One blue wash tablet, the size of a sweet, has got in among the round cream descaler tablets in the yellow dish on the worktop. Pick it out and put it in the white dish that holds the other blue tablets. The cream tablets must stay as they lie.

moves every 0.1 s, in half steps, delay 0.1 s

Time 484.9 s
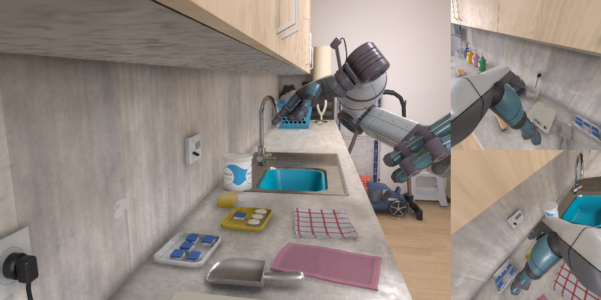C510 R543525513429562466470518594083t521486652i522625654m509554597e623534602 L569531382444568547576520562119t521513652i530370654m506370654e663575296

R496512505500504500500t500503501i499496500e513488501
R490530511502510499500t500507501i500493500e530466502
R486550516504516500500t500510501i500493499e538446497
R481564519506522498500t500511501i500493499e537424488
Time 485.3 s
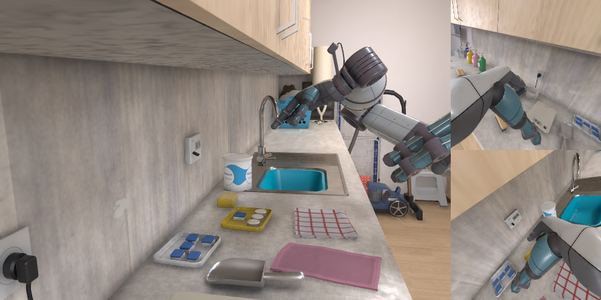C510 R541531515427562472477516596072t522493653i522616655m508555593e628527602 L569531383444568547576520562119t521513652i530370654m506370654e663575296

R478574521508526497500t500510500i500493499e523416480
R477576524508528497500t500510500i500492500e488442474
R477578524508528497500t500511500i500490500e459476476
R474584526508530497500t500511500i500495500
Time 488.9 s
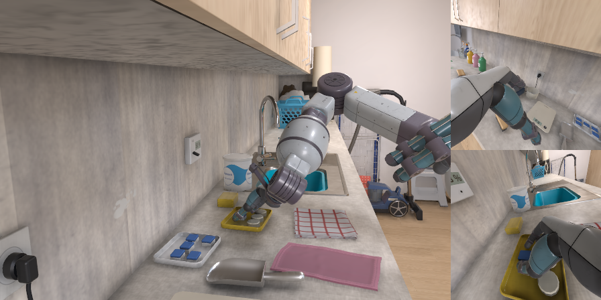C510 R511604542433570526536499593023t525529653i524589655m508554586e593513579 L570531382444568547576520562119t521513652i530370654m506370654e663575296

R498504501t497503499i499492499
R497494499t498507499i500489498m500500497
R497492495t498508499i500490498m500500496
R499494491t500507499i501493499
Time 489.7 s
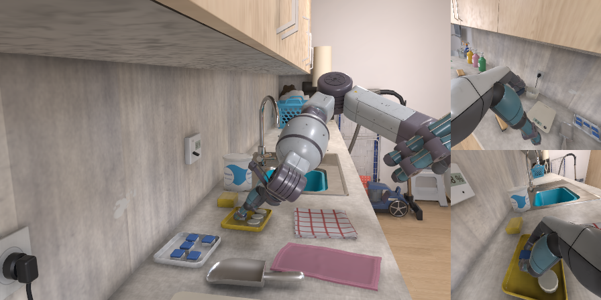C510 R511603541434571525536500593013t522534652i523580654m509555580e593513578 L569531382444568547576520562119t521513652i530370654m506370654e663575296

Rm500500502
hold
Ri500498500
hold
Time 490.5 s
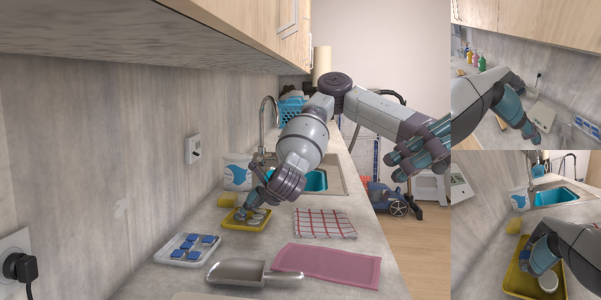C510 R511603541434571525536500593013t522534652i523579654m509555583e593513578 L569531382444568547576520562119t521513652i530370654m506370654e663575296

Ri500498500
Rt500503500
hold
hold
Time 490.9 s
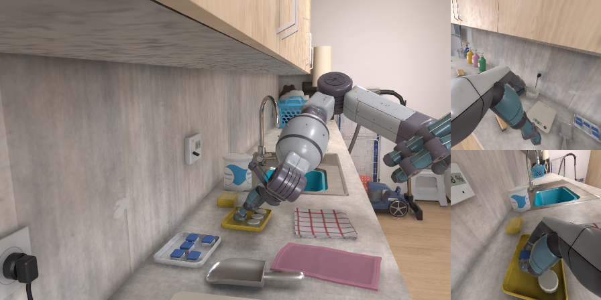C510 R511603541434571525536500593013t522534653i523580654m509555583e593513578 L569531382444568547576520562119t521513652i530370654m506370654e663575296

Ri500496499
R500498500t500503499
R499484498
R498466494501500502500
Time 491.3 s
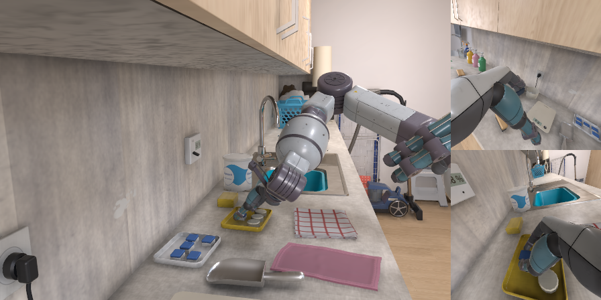C510 R510602541434571525536500593012t522534653i523580654m509555583e594512578 L569531383444568547576519562119t521513652i530370654m506370654e663575296

R495452484503498508500e504466483
R489450471505494516500t501503500e495444463
R484462460507486519500e490450462
R480478454507476519500e492474477
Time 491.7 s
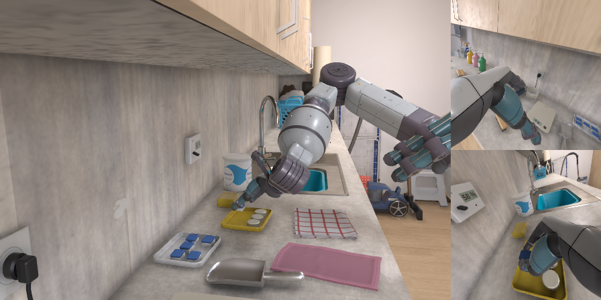C510 R508592535426563524531500595013t522534653i523580654m509555583e593502573 L569531382444568547576520562119t521513652i530370654m506370654e663575296

R476488451504468514500t500504499e499488491
R473492451500466507500t501505499i501495499m500500499e505488497
R474494445499464503500t501506499i501494499m500500498
R472498442498462501500t501507499i501493499m500501497
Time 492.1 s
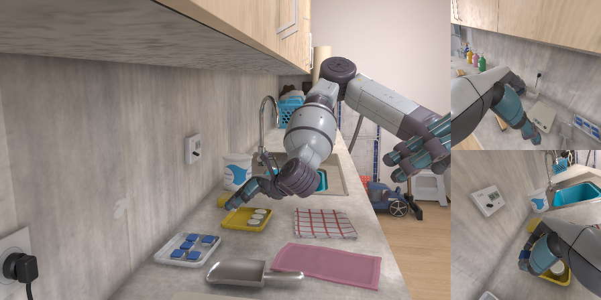C510 R502590523419558507508499600012t522535653i523579654m509555582e593500570 L569531383444568547576520562119t521513652i530370654m506370654e663575296

R469502437498462501500t501508498i501492498
R466506436499462498500t500509498i501491498
R464510433501464497500m500500499
R461510428500464496500t501510498i502490498
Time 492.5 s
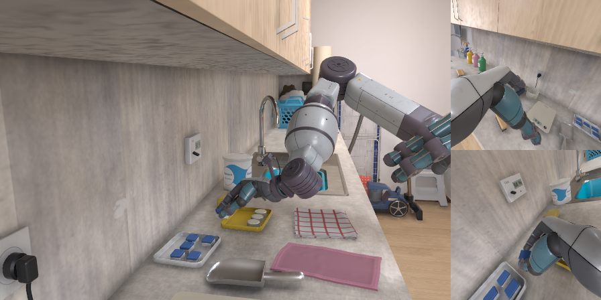C510 R495591509420558485481499598012t522535653i523579655m509556580e591501570 L569531383444568547576520562119t521513652i530370654m506370654e663575296

R460512423502468489500e477498479
R459512424504472483500e471486462
R462514429505478482500
R467516438505484485500
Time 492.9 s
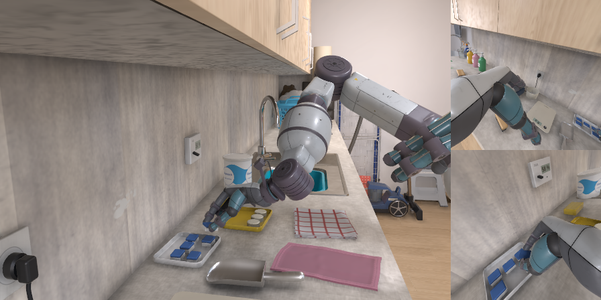C510 R487594492431567472462499593011t522535653i524579655m509556579e585499562 L569531382444568547576520562119t521513652i530370654m506370654e663575296

R477514453502490489500
R483510470501496494500
R493506485t501508498i500492497
Rt501507499i500493498
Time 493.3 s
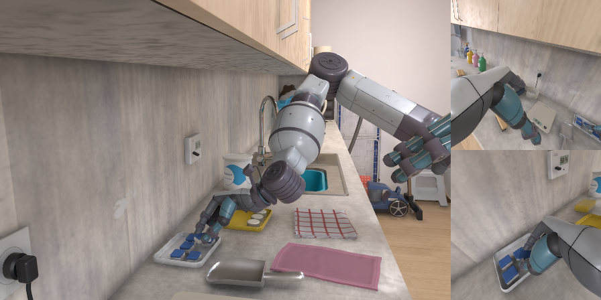C510 R484597485436571471458500591011t522535653i524579655m509556579e579498555 L569531382444568547576520562119t521513652i530370654m506370654e663575296

R500498500t501504500i500496499
Rt501504499m500500502
hold
Rm500499503
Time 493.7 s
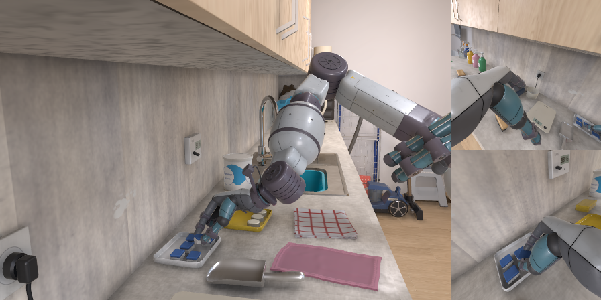C510 R484596484436571471458500591012t522535653i523579655m509556580e580498555 L569531382444568547576520562119t521513652i530370654m506370654e663575296

hold
R499500503
hold
hold
hold
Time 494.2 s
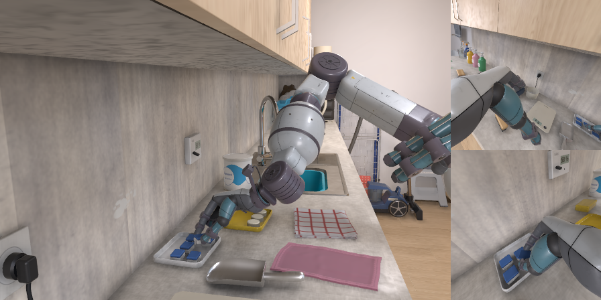C510 R484597485436571471458500591012t522535653i523579655m509555582e580498555 L569531382444568547576520562119t521513652i530370654m506370654e663575296

R502502499500496500500
R502506496500492500500
R502512499
R500514500
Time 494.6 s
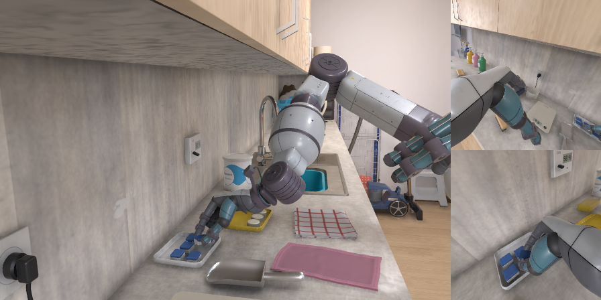C510 R484598484437571468455500589012t522535653i523579655m509555582e580499556 L569531383444568547576520562119t521513652i530370654m506370654e663575296

R495514503
R493512507
R497514507
R499516503
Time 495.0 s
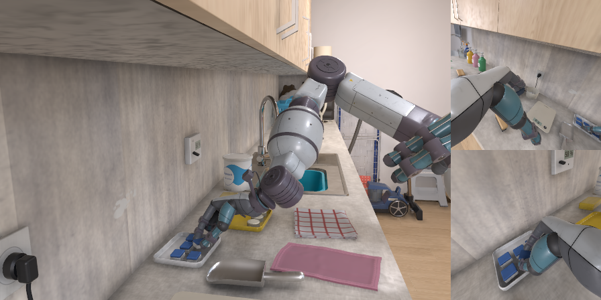C510 R483601485437571468455500589012t522535653i523579655m509555582e579501557 L569531382444568547576520562119t521513652i530370654m506370654e663575296

R500516500
R500514500
R500508500
hold
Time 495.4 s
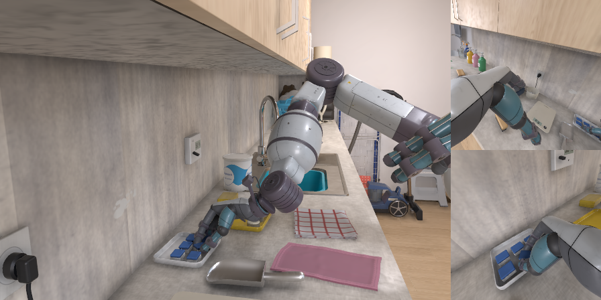C510 R483603485437571468455500589012t523535653i523579655m509555582e578502556 L569531382444568547576519562119t521513652i530370654m506370654e663575296

hold
R500500500t500502500i500497500
Rt499500500i500499500
Rt500499500i500501500
R500496500
R500486500t500499500i500501500
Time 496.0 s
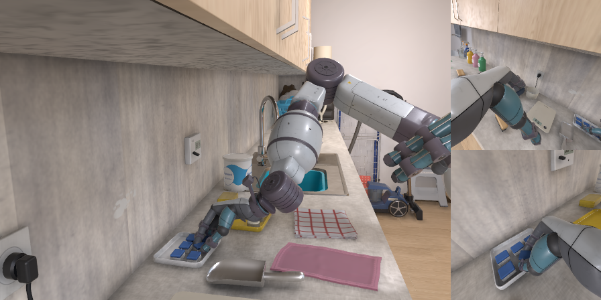C510 R483603486437571468455500589014t522533653i523580655m509555582e578502557 L569531382444568547576520562119t521513652i530370654m506370654e663575296

R502472499i500502500
R508450502t500495500i499506500e529472512
R520432509499500503500t500492500i499509500m500499504e544468524
R535420518495500510500t499489500i498511500m500499506e559478548
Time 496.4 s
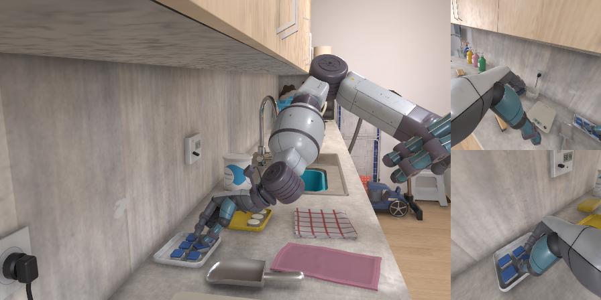C510 R485593486436570468455500589021t522529653i523586655m509554583e584498559 L569531382444568547576519562119t521513652i530370654m506370654e663575296

R549422525490500518500t500488500i499511500m500500508e567492564
R557434530490500518500t499488500i499511500m500501506e570498565
R556448528494500516500t500491500i500509500m500501504e564500556
R547464522495500510500t500495500m500500502e554492537
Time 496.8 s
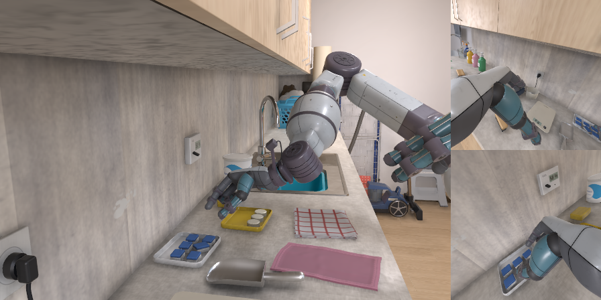C510 R496578492428560463455500589041t521515653i521600655m509555591e598497573 L569531383444568547576520562119t521513652i530370654m506370654e663575296

R534478516
R518488510m500500501
hold
hold
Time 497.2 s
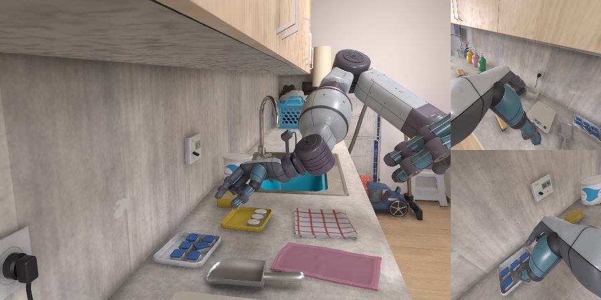C510 R501575494427558463455500589044t522513653i522602655m509554593e604494575 L569531382444568547576520562119t521513652i530370654m506370654e663575296

hold
R500500500
hold
hold
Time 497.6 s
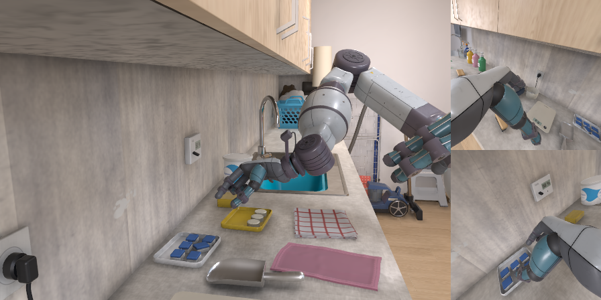C510 R501575494427558463455500589045t522513653i522602655m509554593e604494575 L569531382444568547576520562119t521513652i530370654m506370654e663575296

R499498498
hold
hold
hold
hold
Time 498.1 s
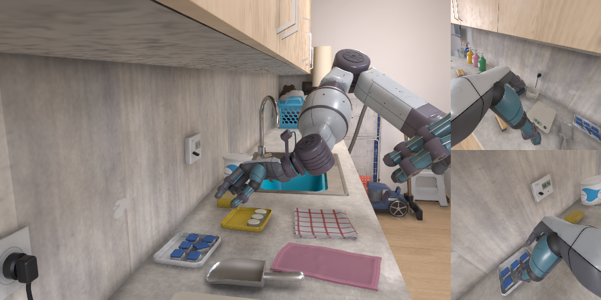C510 R501575494427558463455500589045t522513653i522602655m509554593e604494575 L569531382444568547576519562119t521513652i530370654m506370654e663575296

hold
hold
hold
hold
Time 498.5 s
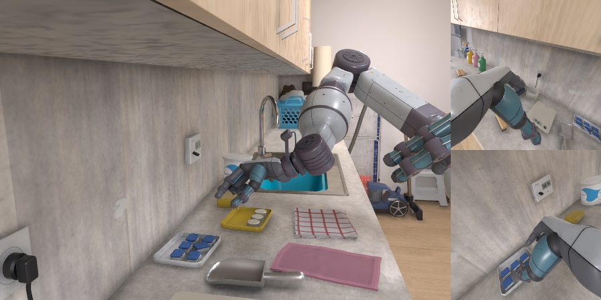C510 R501575494427558463455500589045t522513653i522602655m509554593e604494575 L569531382444568547576520562119t521513652i530370654m506370654e663575296

hold
hold
hold
hold
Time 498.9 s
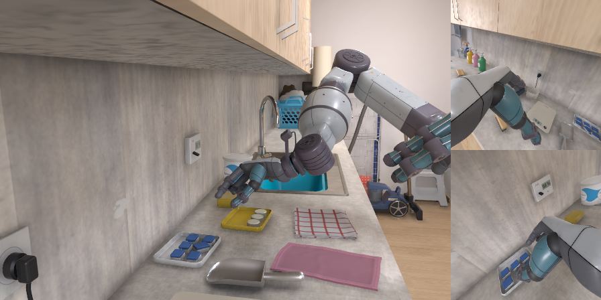C510 R501575494427558463455500589045t522513653i522602655m509554593e604494575 L569531382444568547576520562119t521513652i530370654m506370654e663575296

done
